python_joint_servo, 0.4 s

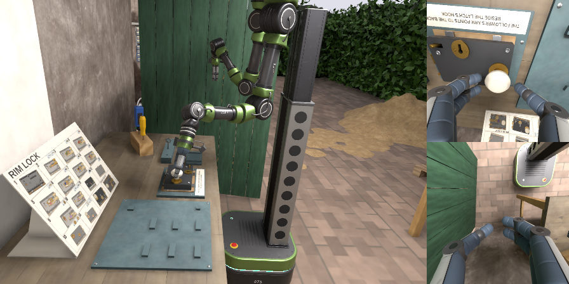R joints 37 0 138 -30 -107 -149, 325 -469 303, -1 0 -100, -8 100 0, 16, tips 0 -17 146, 12 16 147, -12 16 146. L joints 34 1 97 -26 -69 -114, 458 500 91, 23 -4 -97, -2 100 -5, 55, tips 0 37 145, 12 -36 146, -12 -36 146. Torso joints 789. Base. Camera 339 1507 616, -2 -93 -37, -100 -1 6
right.servo_j([0.641, 0.006, 2.403, -0.530, -1.863, -2.594])
right.gripper.move(0.016)
right.move_thumb(0.000, -0.017, 0.146)
right.move_index(0.012, 0.016, 0.147)
right.move_middle(-0.012, 0.016, 0.146)
left.servo_j([0.590, 0.026, 1.693, -0.459, -1.203, -1.998])
left.gripper.move(0.055)
left.move_thumb(0.000, 0.037, 0.145)
left.move_index(0.012, -0.036, 0.146)
left.move_middle(-0.012, -0.036, 0.146)
torso.move(0.789)
base.move(0.000, 0.000, 0.000)

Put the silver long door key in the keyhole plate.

right.move_middle(-0.012, 0.015, 0.146)
left.servo_j([0.459, 0.021, 1.809, -0.498, -1.394, -1.951])
left.gripper.move(0.028)
left.move_thumb(0.000, 0.022, 0.145)
left.move_index(0.012, -0.021, 0.146)
left.move_middle(-0.012, -0.020, 0.147)
